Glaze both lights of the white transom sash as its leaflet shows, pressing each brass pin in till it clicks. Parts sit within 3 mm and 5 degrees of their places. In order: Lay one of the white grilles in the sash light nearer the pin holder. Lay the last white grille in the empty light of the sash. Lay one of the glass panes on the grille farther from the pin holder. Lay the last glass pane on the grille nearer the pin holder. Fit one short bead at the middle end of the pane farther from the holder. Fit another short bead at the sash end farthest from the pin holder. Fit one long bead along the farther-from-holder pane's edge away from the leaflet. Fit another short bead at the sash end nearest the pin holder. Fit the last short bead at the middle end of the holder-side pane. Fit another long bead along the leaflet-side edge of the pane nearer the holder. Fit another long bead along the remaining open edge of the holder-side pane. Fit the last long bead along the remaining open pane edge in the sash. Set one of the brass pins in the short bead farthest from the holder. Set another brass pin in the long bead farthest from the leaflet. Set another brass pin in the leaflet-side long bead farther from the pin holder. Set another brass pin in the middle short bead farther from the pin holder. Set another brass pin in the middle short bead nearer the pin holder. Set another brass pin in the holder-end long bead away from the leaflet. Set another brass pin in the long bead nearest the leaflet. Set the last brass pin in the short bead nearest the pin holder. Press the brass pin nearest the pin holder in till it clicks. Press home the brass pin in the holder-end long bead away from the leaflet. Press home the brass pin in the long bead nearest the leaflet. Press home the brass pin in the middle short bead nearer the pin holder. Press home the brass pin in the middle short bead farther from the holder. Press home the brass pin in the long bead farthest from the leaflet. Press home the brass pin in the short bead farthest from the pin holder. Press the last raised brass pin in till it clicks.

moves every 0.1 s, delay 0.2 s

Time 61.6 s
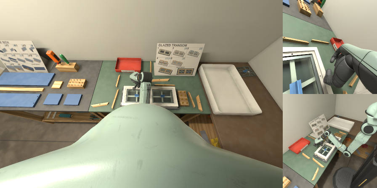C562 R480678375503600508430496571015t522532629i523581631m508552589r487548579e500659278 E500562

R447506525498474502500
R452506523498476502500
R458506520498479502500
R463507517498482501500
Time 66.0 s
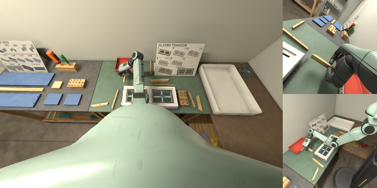C562 R467679397495600500400495508005t522538628i524570631m508554576r487552568e501637315 E500562

R560494507499498500500
R558496507499497500500
R553498506
R546499505500498500500
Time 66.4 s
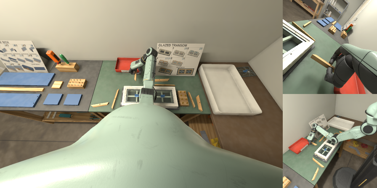C562 R493676400494600499400494505005t522538628i524570631m508554576r487552568e513630321 E500562

R534501504
R522503503t502504499
R510503501
hold
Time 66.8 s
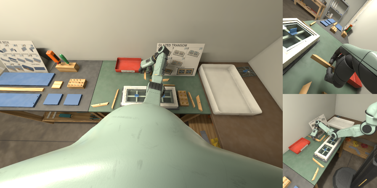C562 R510677402493600499400493502005t522538628i524570631m508554576r487552568e521624324 E500562

hold
hold
hold
B497500500
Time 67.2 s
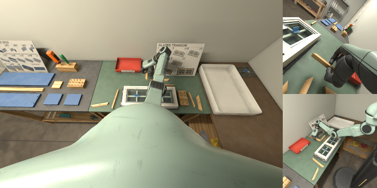C562 R512677402494600499400494502005t523538629i524570631m508554576r487552568e522624325 E500562

B489500500
B478500500
B467500500
B458500500
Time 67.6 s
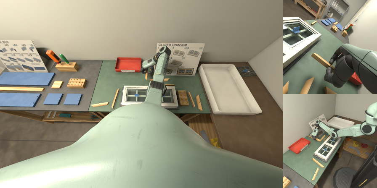C562 R512678401494600499400494502005t523538629i524570631m508554576r487552568e522624322 E500562

B451500499
B446500499
B444500499
B445500500
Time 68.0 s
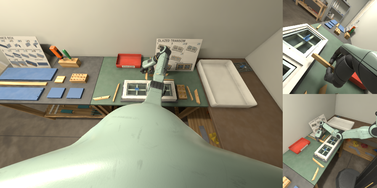C562 R512677402494600499400494502005t523538629i524570631m508554576r487552568e522624321 E500562

R500499500 B447500500
B453500500
B461500499
B471500499
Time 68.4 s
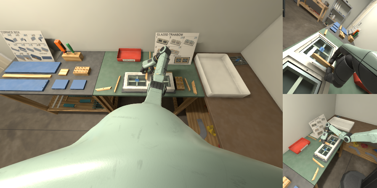C561 R512677402494600499400494502005t523538629i524570631m508554576r487552568e522624323 E500562

B482500500
hold
hold
R500501502 B500500500
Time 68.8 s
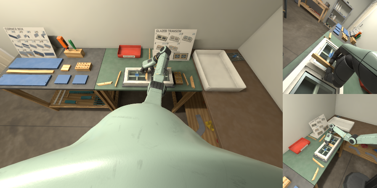C561 R512676402494600499400494502005t523538629i524570631m508554576r487552568e522624325 E500562

R500496501
R501491500
R501497501
R501507502
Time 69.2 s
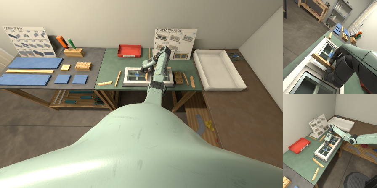C561 R512675402494600499400494502005t523538629i524570631m508554576r487552568e522623325 E500562

R500508502
hold
Rt499504498
hold
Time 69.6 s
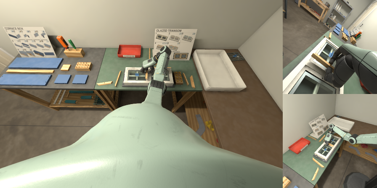C562 R512677402494600499400494502005t523538629i524570631m508554576r487552568e522623325 E500562

R500500500500499500500
R499503501501497499500
R499505502503495499500
R499508502503495500500
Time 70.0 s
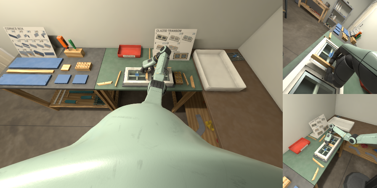C562 R513677403494600499400494501005t522538629i524570631m508554576r487552568e522622326 E500562

R499510501502497500500
R499510500
R500507500
R500503498
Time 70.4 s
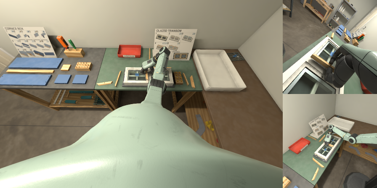C562 R512681404495600502400495495005t522538629i524570631m508554576r487552568e522622326 E500562

R500501497
R500500498498500500500
R500500500497500500500t501503499i501496498
R500500501498500500500t500501500i500499500
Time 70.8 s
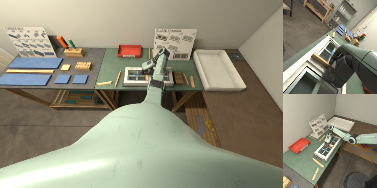C562 R512683403495600502400495495005t522538628i524570631m508554576r487552568e522622326 E500562

Rt500499500i500501500
hold
Rt500498500i500502500
hold
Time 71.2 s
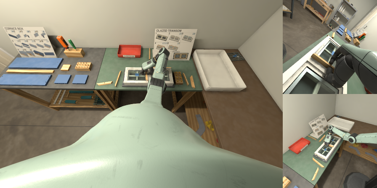C562 R512683403495600499400495495006t522537628i524571631m508554576r487552568e522620327 E500562

Rt500496500i499506500m500499504r500498504
Ri499506499m500499507r500499506
Rt500498500m500500507r500499506
Rt500501500m500500507r500499506
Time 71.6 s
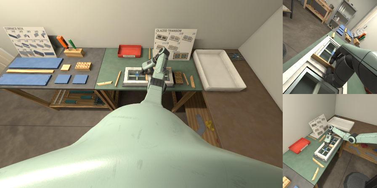C562 R512683403495600499400495495011t522535628i524575631m508554578r487551570e522620327 E500562

Rm500499506r500498505
R503500500m500499505r500498505
R506500500m500499503
R507500500m500500502
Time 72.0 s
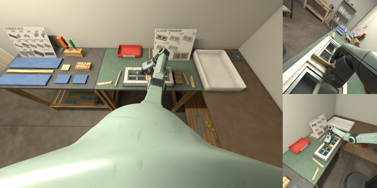C562 R512683403495600499400495495012t522535628i523578630m508553587r487549578e522620327 E500562

R506500500
hold
R500499500i500499500
R499500500
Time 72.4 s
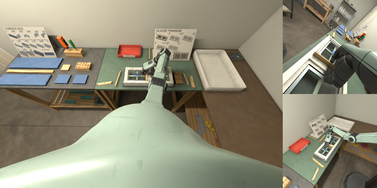C562 R515683403495600500400495495012t522535628i523579630m508552590r487548580e523619328 E500562

hold
Ri500499500
hold
R499499500500500501500
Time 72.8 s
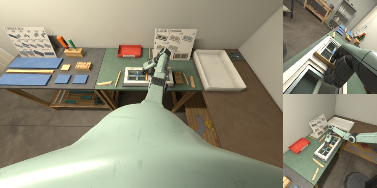C562 R514683403495600499400495495012t522535628i523579630m508552590r487548580e523619328 E500562

R497498499499500508500
R495498498499500514500
R494498498499500510500
R494499499
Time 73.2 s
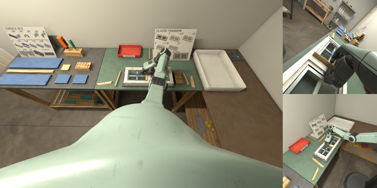C562 R513682402487599499401487495011t522535628i523578630m508552590r487548580e526616329 E500562

R494500500
R494500500
hold
R500501500
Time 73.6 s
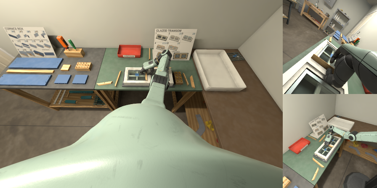C562 R510682402482598498402481495011t522535628i523578630m508552590r487548580e525616329 E500562

R505501501501500497500
R509501501501500493500
R509501501500500492500
R507501501500500493500
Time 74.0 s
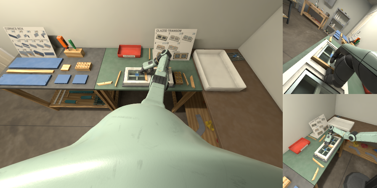C562 R511682402485599499401485495011t522535628i523578630m508552590r487548580e524617329 E500562

R505501501501500495500
R503501501501500497500
R501500500500500498500
R499500500
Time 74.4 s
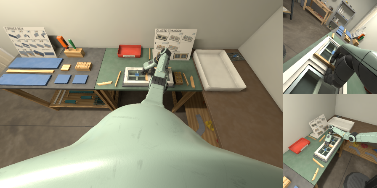C562 R515683403494600500400494495011t522535628i523578630m508552590r487548580e524618328 E500562

hold
hold
hold
R500491499t500497500i500503500
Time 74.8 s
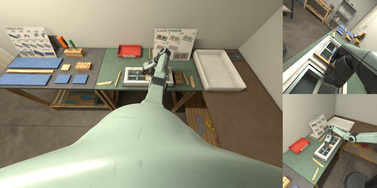C562 R515683403495600499400495495011t522535628i523578630m508552590r487548580e523619328 E500562

R498483499
R490484498500503500500
R480490497500508499500
R470496495500512499500
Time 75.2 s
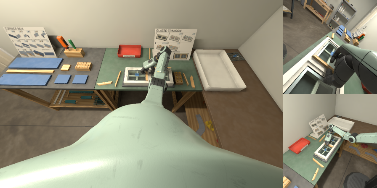C562 R513677403495600500400495497015t522532628i523581631m508553590r487548580e522621326 E500562

R463498493500514500500
R459500492500515500500
R454501491500518499500
R448501490499521499500
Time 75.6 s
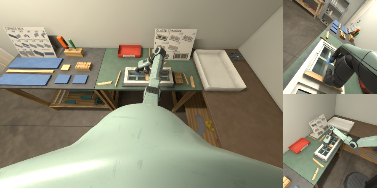C562 R496676400497600501402497521016t522532628i523581631m508553590r487548580e514634317 E500562

R442502489499522499500
R438503489500523499500
R437503489500524499500
R437503488499525499500
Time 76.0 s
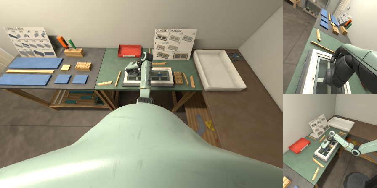C562 R473677396499600500413499549016t522532628i523581631m508553590r487548580e501646304 E500562

R437504488499525499500
R437505488500524499500
R436506489500524499500
R437507489499525499500
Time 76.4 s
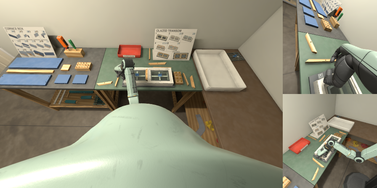C562 R445678391501600498437502578016t522532628i523581631m508553590r487548580e487651294 E500562

R438508489499524499500
R441510490499523499500
R453512492499518500500
R469512495500512500500
